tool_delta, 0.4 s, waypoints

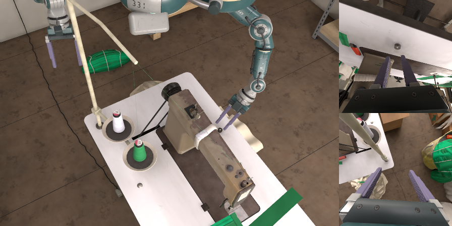R -339 941 849, 6 93 -37, -99 0 -15, 80. L 267 1214 771, -50 80 -34, 74 20 -64, 31. Camera 1268, 3 83 56, 100 -4 0

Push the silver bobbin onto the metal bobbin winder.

L521510529500500497500
